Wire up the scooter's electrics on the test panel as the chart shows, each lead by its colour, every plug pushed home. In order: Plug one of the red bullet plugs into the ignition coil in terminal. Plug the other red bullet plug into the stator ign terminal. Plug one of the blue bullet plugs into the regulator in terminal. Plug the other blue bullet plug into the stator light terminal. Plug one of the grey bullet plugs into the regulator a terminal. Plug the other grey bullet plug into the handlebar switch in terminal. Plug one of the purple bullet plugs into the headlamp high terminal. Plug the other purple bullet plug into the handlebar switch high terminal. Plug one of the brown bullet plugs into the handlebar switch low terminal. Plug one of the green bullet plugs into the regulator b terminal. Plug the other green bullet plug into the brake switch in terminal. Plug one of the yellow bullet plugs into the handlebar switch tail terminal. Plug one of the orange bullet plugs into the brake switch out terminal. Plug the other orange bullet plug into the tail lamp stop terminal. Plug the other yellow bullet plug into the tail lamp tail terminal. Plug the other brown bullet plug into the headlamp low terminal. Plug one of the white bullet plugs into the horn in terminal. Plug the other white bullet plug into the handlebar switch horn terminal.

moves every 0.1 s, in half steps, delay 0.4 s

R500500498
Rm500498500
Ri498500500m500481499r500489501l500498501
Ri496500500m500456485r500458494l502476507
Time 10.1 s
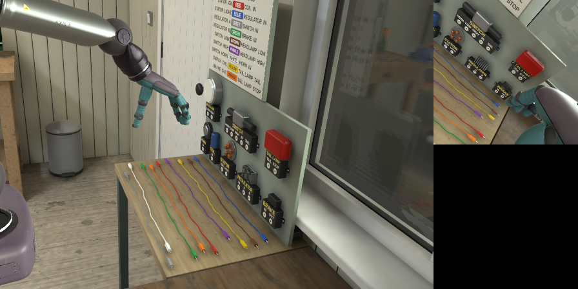C523 R470588496500600500587500550096t515488623i521606624m504606625r487607622l472604602e384511422

Ri495500500m502445462r502437467l506446496
Rm502460457r503450448l507440468
Ri498500500m502483470l505462455
Rl501489465
Rm500499494l500500486
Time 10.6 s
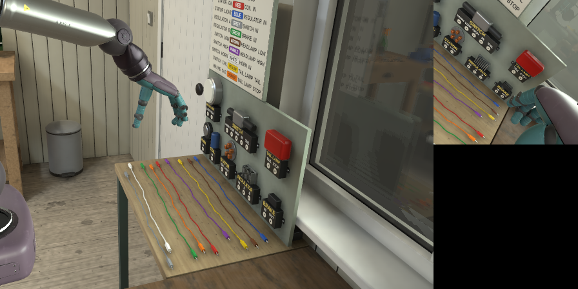C523 R470588496500600500587500550085t515488623i518605624m504571617r487576620l473588608e384511422

Rt500501500i500499500m500500495r500501495l500501494
R500500498t500512501i500489501
R500504498t500515501i500487501
R500506498t500513499i500485495
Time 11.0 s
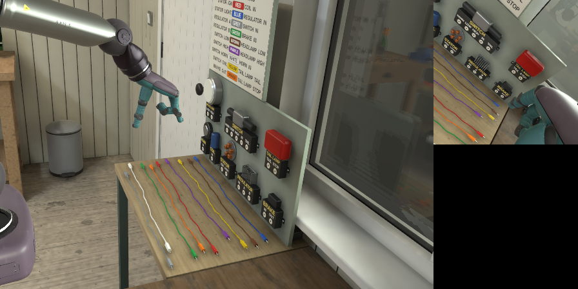C523 R470588496500600500587500550071t515488623i515605624m506543579r490539571l478538564e384511422

Rt500511493i500486487
Rt500513484i500487483
Rt501510485i501490489
Rt501510489i501490495
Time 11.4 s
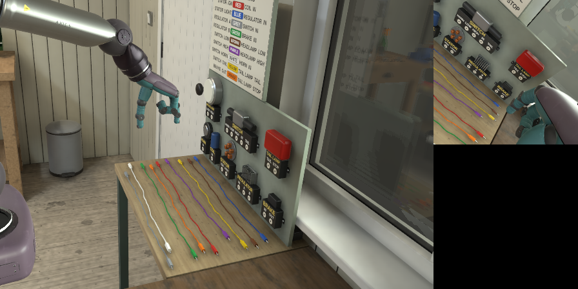C523 R470588496500600500587500550053t515501624i515593625m506543574r490540566l478539560e384511422

Rt501511496i501491499
Rt501511499i501495500
Rt501509500i501495500
R500498496t500501500i500498499
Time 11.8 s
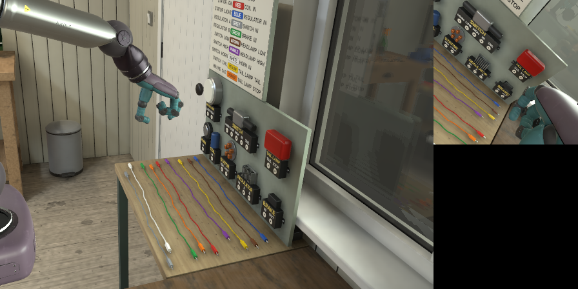C523 R470589496500600500587500550029t516515609i516576608m506543574r490540566l478539560e384511422

Rt500502497i502491496m500500498r500500498l501501498
Rt500500499i500498500m501500500r500500499l500501500
Rt501502500i500499501m500500501r500500501
Rt500505499i500496499m500501500r500500499l500500499
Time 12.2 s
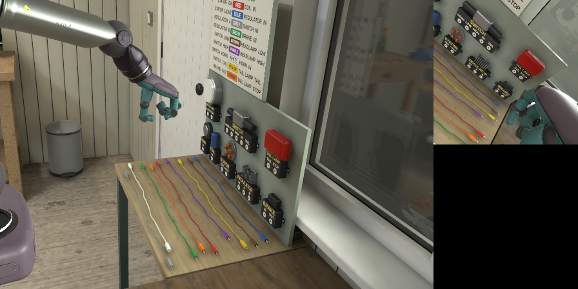C523 R470589496500600500587500550012t517528607i517567608m506543574r490540566l478539560e384511422

Rt501513495i502488494m500500497r500500497l500500497
Rt500500501i500501501m500500501r500500501l501500500
Ri499506503m500500502r500500502l500500501 B500501500
B503505500
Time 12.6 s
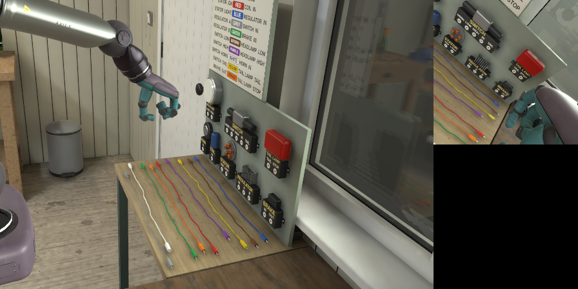C523 R470589496500600500587500550010t518529606i518564607m506543574r490540566l478539560e384511422

Rl500500501 B507514500
R498500500 B512524500
B516534500
B520543500
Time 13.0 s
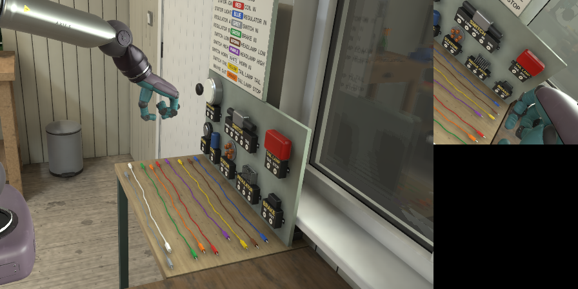C523 R470589496500600500587500550007t518531606i518563607m506544574r490540566l479539559e384511422

B524550500
R500500502 B527555500
B529560500
B530563500
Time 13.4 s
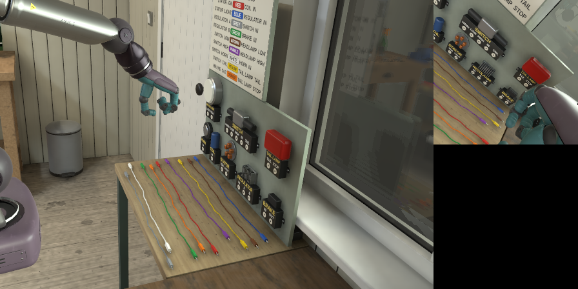C523 R469589507500600500587500550009t518530607i518564608m506544575r490540566l479539560e384511432

B531564500
B531564500
B530563500
B528559500
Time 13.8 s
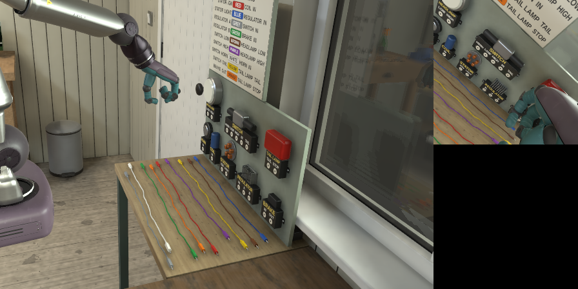C523 R467589533500600500587500550009t518530607i518564608m506544575r490540566l479539560e382511456

B526554501
B523548501
B519541500
B515532499
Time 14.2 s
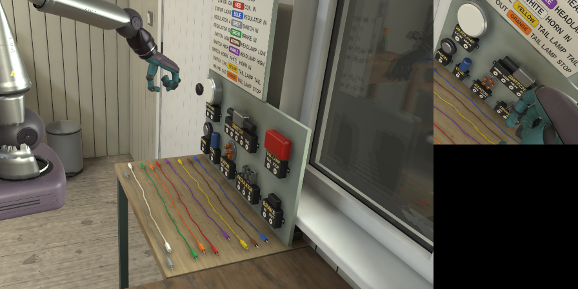C523 R465589562500600500587500550009t518530607i518564608m506544575r490540566l479539560e380511485

B511522500
B506513500
hold
hold
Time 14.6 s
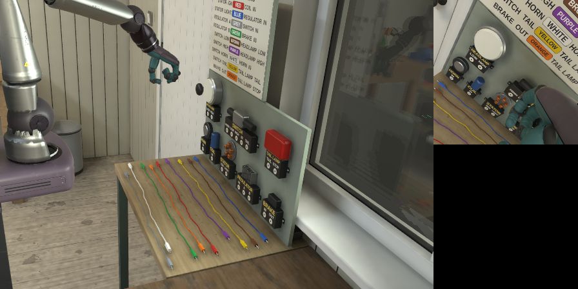C523 R463589583500600500587500550009t518530607i518564608m506544575r490540566l479539560e378511508

hold
hold
hold
R500496498
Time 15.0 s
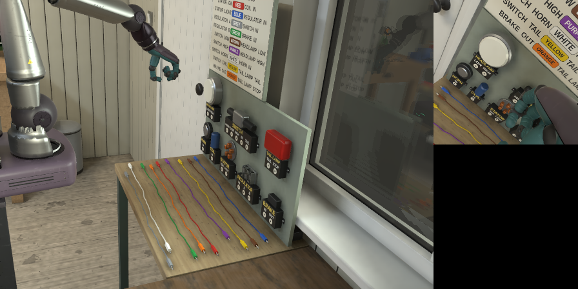C523 R463589588500600500587500550009t518530607i518564608m506544575r490540566l479539560e377511515

R500482496e500484500
R500464496e500466500
R500446498e500450500
R500440498e500446500
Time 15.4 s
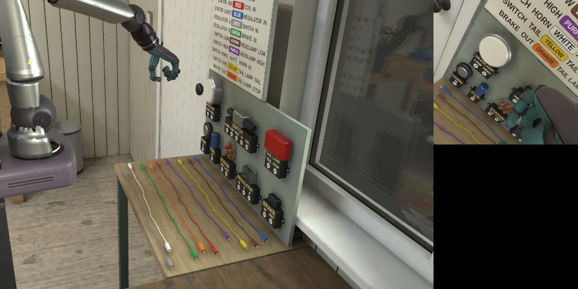C523 R462589588500600500587500550009t518530607i518564608m506544575r490540566l479539560e377511515

R500442498e500446500
R500454498e502450502
Re502466502
hold
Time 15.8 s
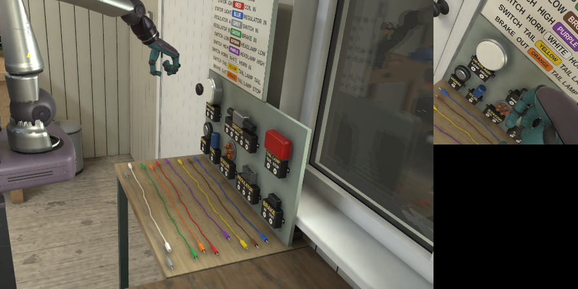C523 R462583588500600500587500550009t518530607i518564608m506544575r490540566l479539560e377507515

hold
hold
hold
R500500498
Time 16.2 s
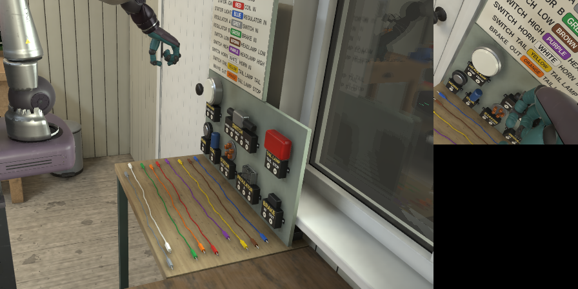C523 R463576588500600500587500550009t518530607i518564608m506544575r490540566l479539560e377499515

R502508502504502502500
R505524508511504505500
R510544515519510508500
R516562518527516511500
R524578518534524513500
R533590509540534514500
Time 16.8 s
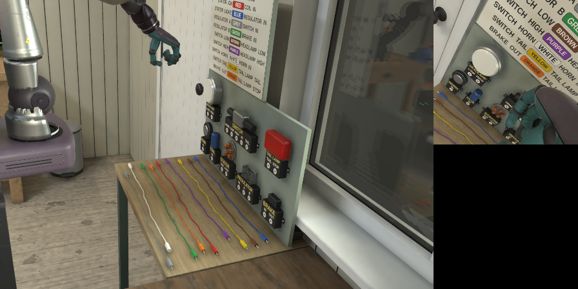C523 R463576588500600500587500550009t518530607i518564608m506544575r490540566l479539560e377498515

R544598495544544513500
R554604474547556511500
R561608445545568507500
R563612411539578504500
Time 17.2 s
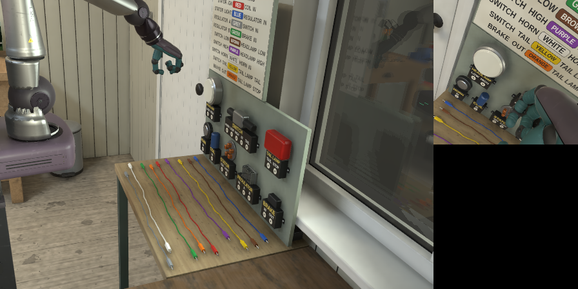C523 R465585592495599513590499543009t518530607i518564608m506544575r490540566l479539560e382498519

R558612379530586501500
R545608352520590498500e590522513
R527602334510590497500e583524509
R505594322502588496500e581526502
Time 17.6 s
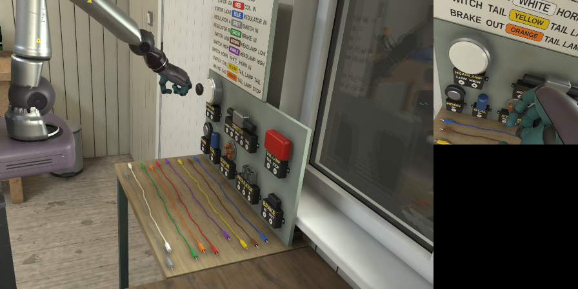C523 R473602591495592540599499515009t518530607i518564608m506544575r490540566l479539560e393499526

R485582323494580497500e574526494
R471566336488570497500e565526491
R463550361484558500500e553522490
R464536391486544499500e541518492
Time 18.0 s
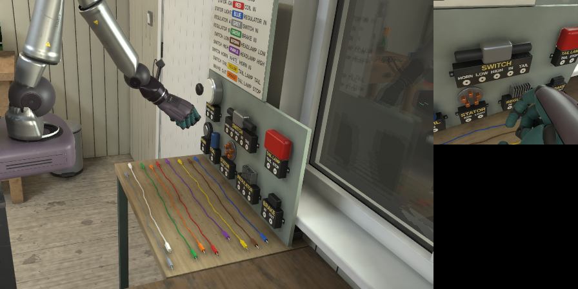C523 R483620570518585550594500466009t518530607i518564608m506544575r490540566l479539560e408502528

R472522427488530501500e528514495
R482512460
R492504483496508500500
hold
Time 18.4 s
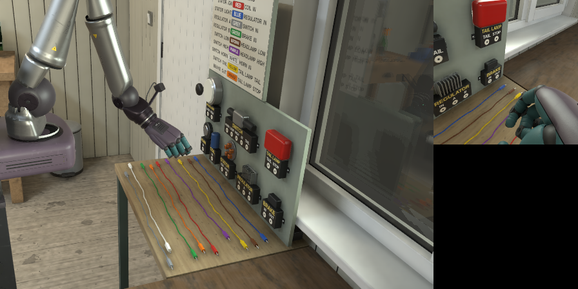C523 R480632542537586534572497431009t518530607i518564608m506544575r490540566l479539560e419506526

hold
hold
R518508498500506500500t499492501i499507500
R538520494502512500500
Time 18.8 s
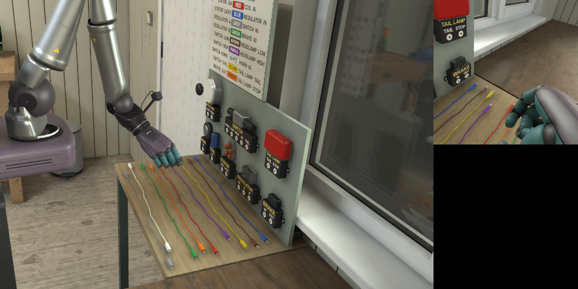C523 R477635532540588524562493422009t518530607i518564608m506544575r490540566l479539560e423508525

R565536491502520498500
R585548487502528498500t500499499
R601558485500532496500t500500499
R611562484500536496500
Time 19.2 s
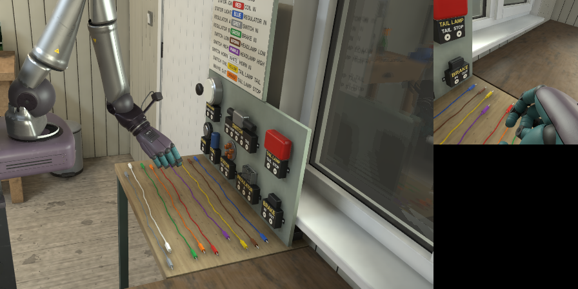C523 R478635532541588524561493421012t517528607i518566608m506544575r490540566l479539560e423508526

R617566484500538496500
R619566483502540498500
R619566483502540498500
R619566483502540498500e575598506
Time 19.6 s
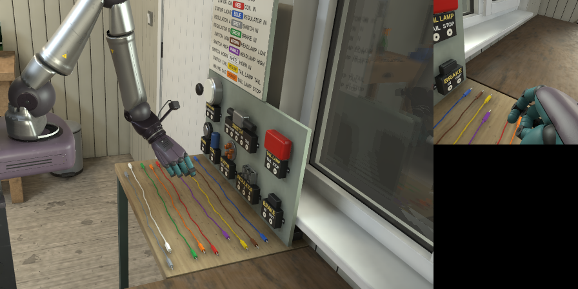C523 R491642530545588518550493413020t517522607i517571608m506544575r490540566l479539560e435516528

R619566483502538496500e573606502
R617566484502538496500e568614499
R609564484500536496500
R597562488500532496500
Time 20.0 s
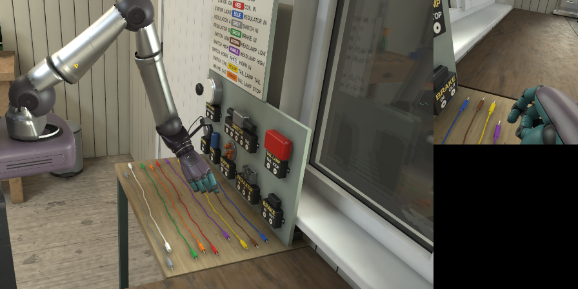C523 R511654528549587508529493405020t517522607i517571608m506544575r490540566l479539560e449530532

R575556490500522498500
R551550493
R528534495
hold
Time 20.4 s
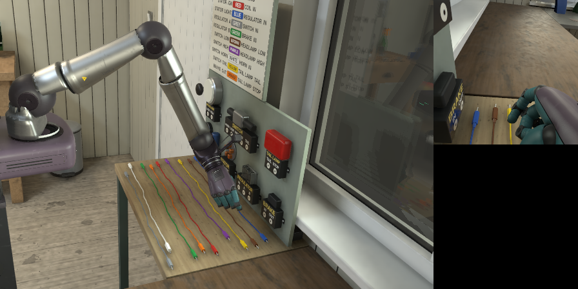C523 R531665525551586498507493401020t517522607i517571608m506544575r490540566l479539560e461548532

hold
hold
hold
hold
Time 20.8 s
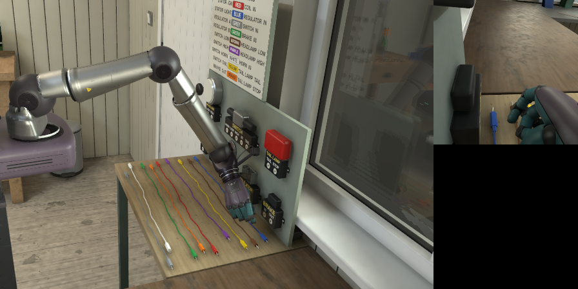C523 R541674524551586492497493400020t517522607i517571608m506544575r490540566l479539560e466562533

hold
R498498502
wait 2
R503506494
R508516485
R512528481
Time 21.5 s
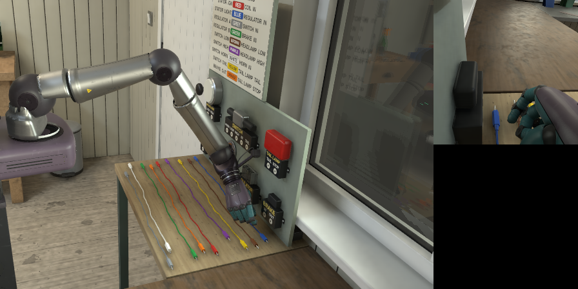C523 R542675524551586493498493400020t517522607i517571608m506544575r490540566l479539560e466563533

R512532483
R507532487
R503528492
R500524496
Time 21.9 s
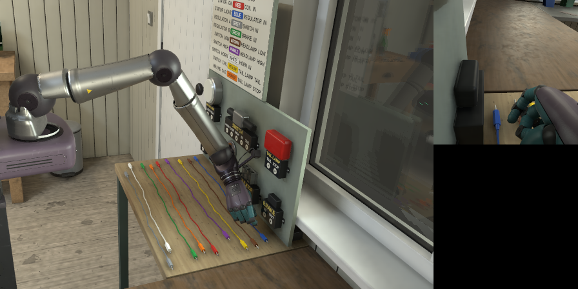C523 R542675523551586493498493400020t517522607i517571608m506544575r490540566l479539560e466564533

R500520498
R498514500
R498510500
hold
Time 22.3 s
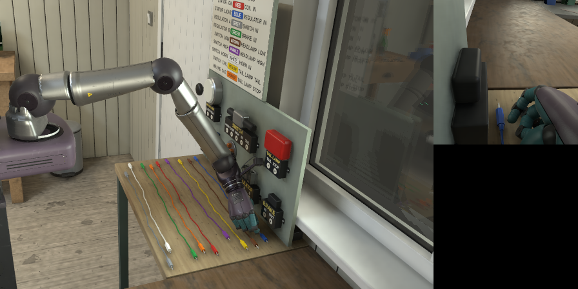C523 R544681521551586493498493400020t517522607i517571608m506544575r490540566l479539560e468569532

hold
hold
Rt500504501i501495500
hold
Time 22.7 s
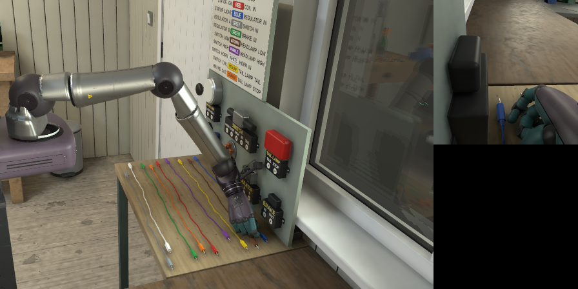C523 R544684521551586493498493400020t517523606i517571608m506544575r490540566l479539560e468572532

Ri501495500
Rt499503500i500495500
Rt499502500i500495500
Rt499498500i500495500
Ri501495500
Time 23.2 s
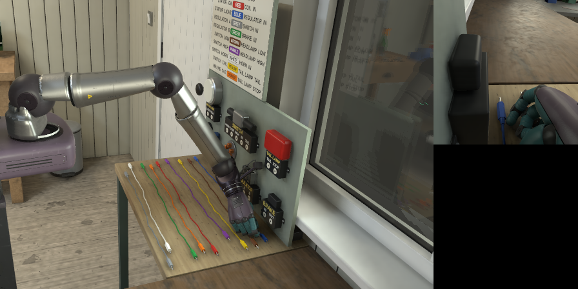C523 R544684521551586493498493400015t518525606i518567608m506544575r490540566l479539560e468572532

Rt499497501i501495500
Ri501495500
Ri500495500
Ri500495500
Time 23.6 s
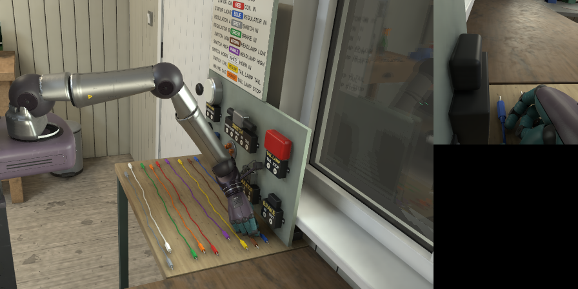C523 R544684521551586493498493400011t518526605i518561608m506544575r490540566l479539560e468572532

Ri501495500
Ri501495499
Ri501495499
Rt499500500i500499499
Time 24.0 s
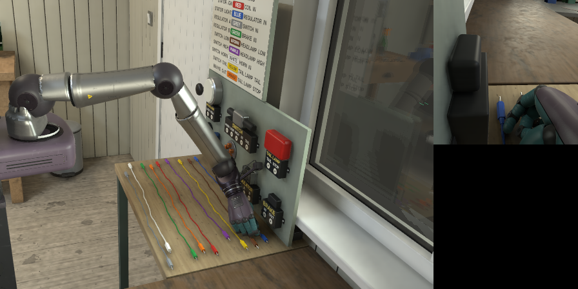C523 R544684521551586493498493400009t518525606i519555608m506544575r490540566l479539560e468572532

Rt499504500i500497498m500500498r500500498l500500499
Rt500508498i501495496m500500497r500500497l500500497
Rt499508498i501493496m500500497l501500497
R498498498t500507498i501494497m500500497r500500497
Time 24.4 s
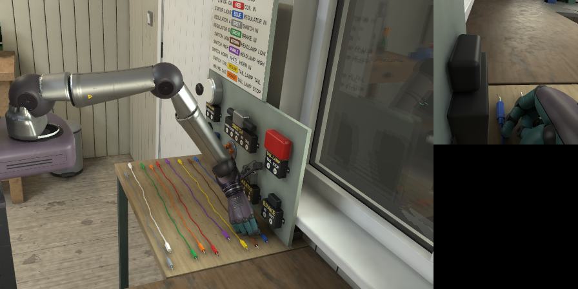C523 R544684521551586493498493400006t518525606i520550608m506544575r490540566l479539560e468572532

R498488498t500505500m500500497r500500497l501501498
R496478498t500503500i500498499m500500497r500500497l500500498
R494468499t500501500i500499499m500500497r500500497l500500498
R490462497t500501499i500498498m500500497r500500497l500500498
